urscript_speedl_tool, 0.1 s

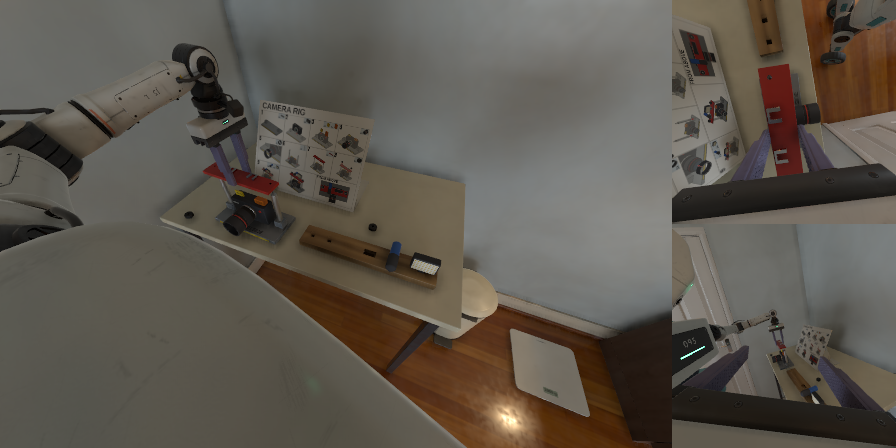R 354 167 106, -77 7 63, 61 34 71, 128. L -271 376 524, 1 100 0, -43 0 -90, 50. Base. Head 38 48. Camera 1362, 0 74 67, 100 0 0

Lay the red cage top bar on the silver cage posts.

speedl(in_tool([0.000, 0.000, 0.000, 0.00, 0.00, 0.00]), a=5) # right
rq_move(0) # right
speedl(in_tool([-0.002, -0.001, 0.021, 0.00, 0.00, -0.04]), a=5) # left
rq_move(176) # left
set_base([0.000, 0.000, 0.00])
set_head([0.00, 0.00])
